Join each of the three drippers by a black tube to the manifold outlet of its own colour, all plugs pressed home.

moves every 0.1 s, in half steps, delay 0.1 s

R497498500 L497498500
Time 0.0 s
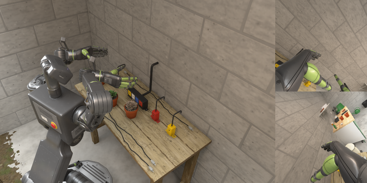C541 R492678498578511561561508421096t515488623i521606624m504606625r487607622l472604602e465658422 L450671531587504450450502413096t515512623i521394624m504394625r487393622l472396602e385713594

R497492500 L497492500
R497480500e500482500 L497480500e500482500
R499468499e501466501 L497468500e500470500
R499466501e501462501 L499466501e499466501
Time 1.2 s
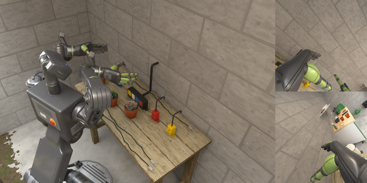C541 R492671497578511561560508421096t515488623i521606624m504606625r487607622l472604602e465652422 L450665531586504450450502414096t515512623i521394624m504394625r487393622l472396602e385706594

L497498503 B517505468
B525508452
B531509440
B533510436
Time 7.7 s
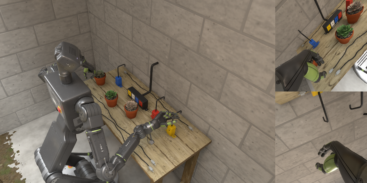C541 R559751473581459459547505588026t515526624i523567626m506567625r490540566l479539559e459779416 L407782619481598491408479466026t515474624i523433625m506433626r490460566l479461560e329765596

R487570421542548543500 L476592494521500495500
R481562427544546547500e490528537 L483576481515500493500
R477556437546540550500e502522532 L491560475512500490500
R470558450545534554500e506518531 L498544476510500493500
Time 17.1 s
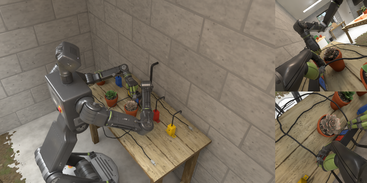C541 R524791535545579458449561561009t515535625i524557626m506559626r490543556l478542551e513753471 L495788578515587453458549577008t514466624i523444626m507441626r490457556l478458551e410772603

hold
R497498497
R496496496 L496496499
hold
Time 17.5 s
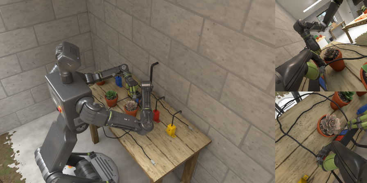C541 R524791535545579458449561561009t515535625i524557626m506559626r490543556l478542551e513753471 L495788579515587453458548577008t514466624i524444626m507441626r490457556l478458551e409772603

hold
hold
R499512501497496500500 L504512496502506504500
R499528501494494500500 L511528488504510507500
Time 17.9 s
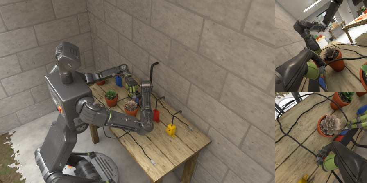C541 R524792535545579458449562560009t515535625i524557626m506559626r490543556l478542551e513753471 L495789578513587453459548578008t514466624i524444626m507441626r490457556l478458551e411772603

R500540503494492500500 L519538480506510508500
R501542501497492500500 L525540474506510508500
R501536501497494500500 L526532472503508506500
R501526501497496500500 L523522473503504503500t503482494i498508497m499510496
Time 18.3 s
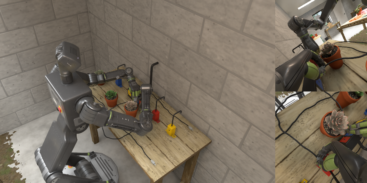C541 R525801535547577457446563555009t515535625i524557626m506559626r490543556l478542551e511756472 L500798573505589455462543582008t514466624i524444626m507441626r490457556l478458551e419769599

R499518501 L516512477t502484495m499509496
R499510501 L511506483
hold
R497500500
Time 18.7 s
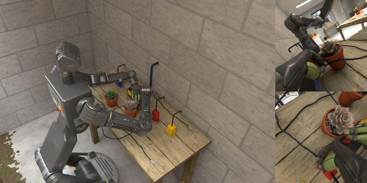C541 R525803536547577457445564554009t515535625i524557626m506559626r490543556l478542551e511757473 L503800570504590456462542583008t514466624i524444625m507441626r490457556l478458551e423769596

R497498500 L497498500
hold
hold
hold
L499498499501494499500
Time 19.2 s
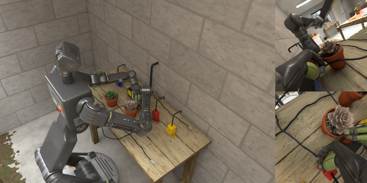C541 R525804536547577457445564554009t515535625i524557626m506559626r490543556l478542551e511757473 L503800570504590456462542583008t514466624i524444625m507441626r490457556l478458551e423769596

R500498503 L499498499501488496500
R500498503499500501500 L496498499501488496500
R500498503 L497498497501488496500
R503496503 L500498497503488494500
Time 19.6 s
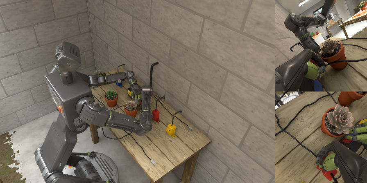C541 R525804536547577457444564554009t515535625i524557626m506559626r490543556l478542551e511756474 L503801570510590458456542580008t513466624i524445625m507441626r490457556l478458551e418772597

R504496504 L503500500504490490500
R504498504 L501502499508488486500
R506498503 L501504496511484483500
R506496503 L501504496511484483500
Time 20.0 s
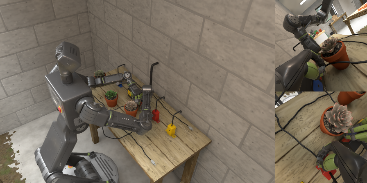C541 R527804537547577457444564554009t516535625i524558626m506559626r490543556l478542551e511756475 L504801570523591465453542578008t513466625i524445625m507441626r490457556l478458551e412777597

R509496505t501518494i498490496m500491496 L504504498510486484500t503483494
R510498507t501520493i497489496 L509502503505490489500t503481494i498508497m499510496
R510498507t501521492i497488495m500489495 L511502505503494494500t503479492i498509496m498511495
Rt501521492m499489495 Lt503478492i498510496m498512495
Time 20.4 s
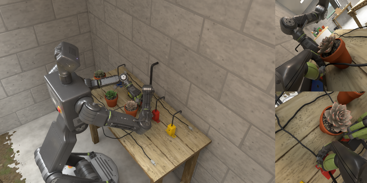C541 R527803538546577457444564553008t516536624i525558626m507559626r490543556l478542551e511756476 L505802569532590470451542576008t514466625i524444625m507441626r490457556l478458551e407779596

hold
R506498503
hold
hold
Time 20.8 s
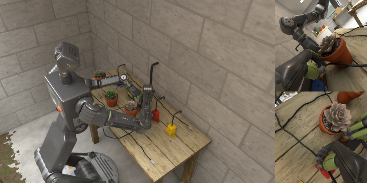C541 R528804538546577457444563553008t517536624i525558626m506559626r490543556l478542551e511756476 L505802570532590471451542576008t515466624i525444625m506441626r490457556l478458551e408779596

R510498504501498499500 L509500505501498499500
R514496505501496499500 L510500507503496497500
R517494505500494497500 L512502511503496494500
R520494505500494497500 L514502514503496494500
R523496508 L516504515503496497500
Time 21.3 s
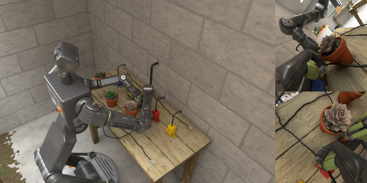C541 R528803538548577458442564551008t518537624i526559626m506560626r490543556l478542551e511755477 L506802570535590472451543576008t516465624i525444625m506441626r490457556l478458551e407780595

R526494508 L517504519
R530494509 L519504524
R531494511 L520504525
R527494509 L520504525
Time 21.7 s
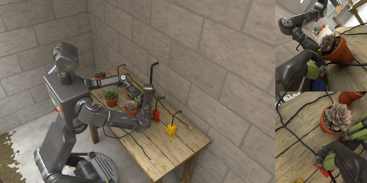C541 R529803538547577458441563550008t518539624i526561627m507562627r490543556l478542551e511754478 L506802571535590472451543576008t517464624i526443626m506440627r490457556l478458551e408779595

hold
hold
hold
R510496504503500497500 L504502510
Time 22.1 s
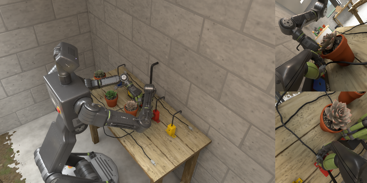C541 R530803538547577458441563550008t519540623i527562627m507563627r490543556l478542551e511754478 L507802571535589472451543576008t517463624i527442626m506439627r490457556l478458551e409779595

R497500500501500499500 L499500501500498500500
R490502499 L497498497
R487502496500502500500 L494496494500500500500
L494496494
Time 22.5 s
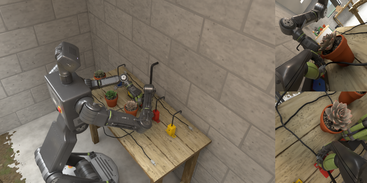C541 R529804539547578458441563550008t518537624i525559626m506560626r490543556l478542551e511755476 L507802571535589473451543576008t516464624i526443626m506440627r490457556l478458551e407780595

hold
Lt501485495i497509497m500510495
R491498497
hold
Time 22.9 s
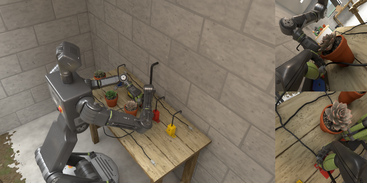C541 R529804538547578458441563551008t517536624i525559626m506559626r490543556l478542551e511755476 L507802571536589473451543576008t516465624i525443626m505440627r490457556l478458551e406780595

Rt500513495i498492497m500494496r500499502l500499501 Lt501490497i498504498m500506497r500501502l500501501
R494498497t499500499i499502499m500502498r500499504l501498505 L496498499t500500499i500496499m501498498r500502506l501501502
Rt499492500i500508499m500507499r500497507l501497506 L499498499t500508500i500490500m501493499r500502505l501502507
R496498499t499490500i500509499m500508500r500498508l501498507 Lt500509500i500490500m501492499r500502507l501502505
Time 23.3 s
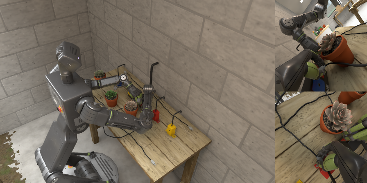C541 R528804538547578458441563551011t515535624i524560625m506561625r490542559l478540554e511755476 L506802570535589473451543576011t515466624i524441625m506439626r490459560l478459552e406780595

R499498501t500490500i500508500m500507500 L500498500t500509500i499492500r500501505l500501503
R500496503t500496500i500503500m500503500r500501503l500500502 L500496503t500504500i499497500m500498500l500500502
R496484502506500506500r500500501l500500501 L493480507499496501500t500501500r500500502l500500502
R489466500509500511500 L483458512497490503500t500499500
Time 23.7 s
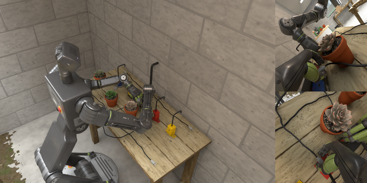C541 R528803539547578459441562551028t515525624i524568625m506568625r490540565l478539559e511755476 L506802570535589473450543576027t515475624i523432625m507432625r490460565l478461557e406780596

R483440503500498517500 L476432516496488504500
R480418509486496523500e519442541 L476412519496490504500l500500501
R483414512468496522500e521412567 L483414515499496501500
R489420503458498515500e514404572 L485428510
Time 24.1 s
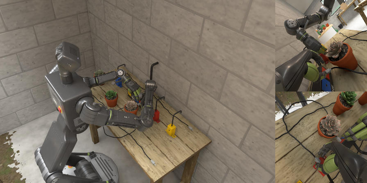C541 R525790540536582456431555547027t515526624i524568625m506568625r490540566l478539559e515744483 L502786574535590473444543571026t515474624i523432625m507433625r490460566l478461559e404777601

R494422469472512501500e520414511 L459436517502490504500
R500426434494530489500e528434438 L431436529503476511500
R502442414517538483500e526464389 L420448529502470513500
R504460415531538479500 L424464524502470513500
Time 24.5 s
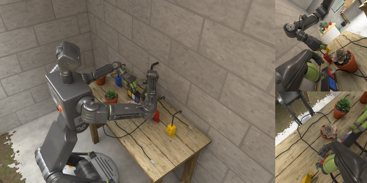C541 R524774531530575440438563548027t515526624i524568625m506568625r490540566l478539559e520730473 L492773580533592479434539564026t515474624i523432625m507433625r490460566l478461559e394774609

R507472423535536478500 L431476526502472513500
R508480428535536478500 L436482530499472513500
R510482429535536478500 L436486533499472513500
R507484426535536478500 L432486534500470511500
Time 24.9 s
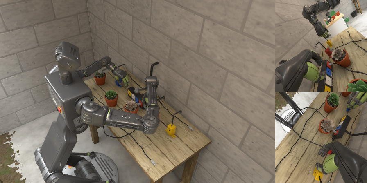C541 R525768515528584453466554577027t515526624i524568625m506568625r490540566l478539559e517729444 L477768586529595486418532548026t515474624i523432625m507433625r490460566l478461559e380772613

R507488421536536479500 L424490536502470513500
R506492415535538481500 L419494542500468514500
R509496409534542482500 L412498549499466516500
R509502406532542484500 L408504553499464516500e404470500
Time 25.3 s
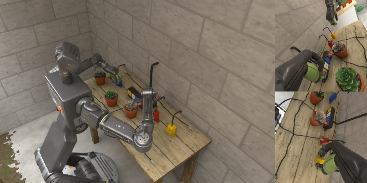C541 R527767498531590468498534594027t515526624i524568625m506568625r490540566l478539559e502724414 L460767595523597492407524526026t515474624i523432625m507433625r490460566l478461559e362766616

R509506404529542487500 L404510560500462517500e399470487
R510512402529542489500 L401516563500462517500e398472474
R513516405527542492500e385438435 L401520566500464517500e407484461
R512522406523540497500e398454456 L403526567499464516500e424504447
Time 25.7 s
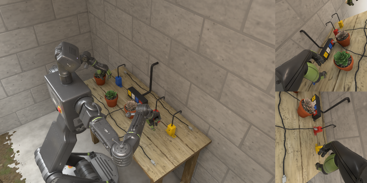C541 R530769477531593478532511594027t515526624i524568625m506568625r490540566l478539559e477710394 L438770608513599497401513499026t515474624i523432625m507433625r490460566l478461559e340761610

R512528409521540498500e414464471 L404532569502464516500e439518436
R512536412520540500500e429476479 L405540567502462516500
R512550418518540504500e449492487 L408554559503460517500
R507564426516540507500e466512490 L413568547506460517500
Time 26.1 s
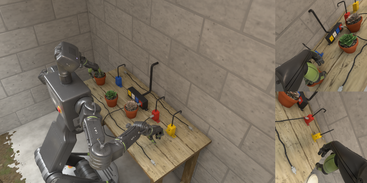C541 R532776457526595485559497581027t515526624i524568625m506568625r490540566l478539559e461705389 L417777622503600499404502471026t515474624i523432625m507433625r490460566l478461559e329766595

R500584445512538508500 L433584527512462514500
R495596468509532511500 L453594505516466512500
R494592492505522513500 L477592486516474510500
R493576507499514510500 L498574476516484507500
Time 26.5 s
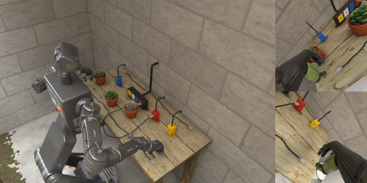C541 R531795447516598488578495562027t515526624i524568625m506568625r490540566l478539559e462713389 L403795626493599507416498446026t515474624i523432625m507433625r490460566l478461559e324773576

R493554513497508509500 L507552479510492504500
R493532513 L507532484506496503500
R495514509 L504516493504498501500
R499504504 L501506499
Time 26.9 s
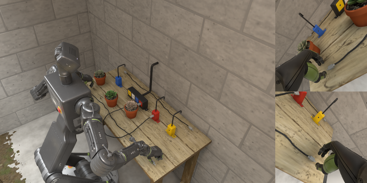C541 R529806449510599486581500558027t515526624i524568625m506568625r490540566l478539559e467717390 L404805622489598514419500441026t515474624i523432625m507433625r490460566l478461559e325777568

hold
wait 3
R500498503
R502500504 L502502504
hold
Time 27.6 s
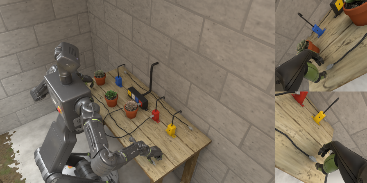C541 R529806449511598486581499558027t515526624i524568625m506568625r490540566l478539559e468717390 L404805622490598514419500441026t515474624i523432625m507433625r490460566l478461559e325777568

hold
hold
R496506507 L507508496
R492514512 L511516488
